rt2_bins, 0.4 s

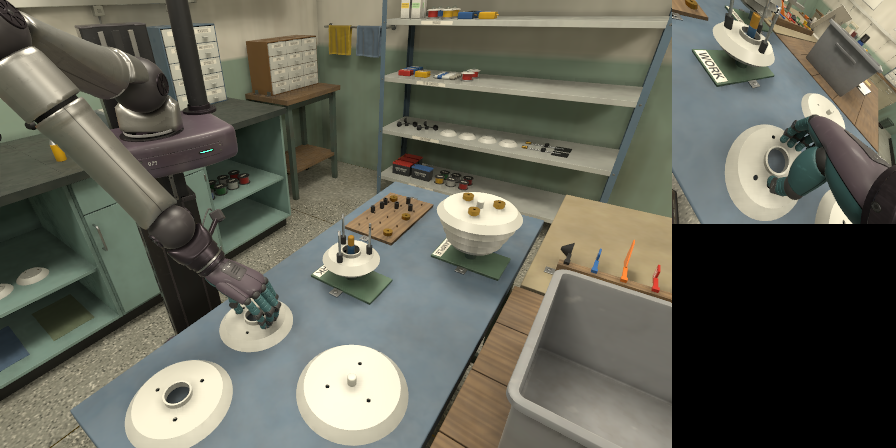R 452 33 35, -3 4 -100, 74 67 1, 55, tips 15 12 124, 21 82 126, 4 82 125, -12 83 122, -27 84 109. Base. Camera 1017 -152 577, -70 49 -51, 59 81 -3

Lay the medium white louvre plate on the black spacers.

0 128 128 124 128 128 128 146 128 135 128 128 121 128 128 121 128 128 121 128 128 121 128 128 128 128
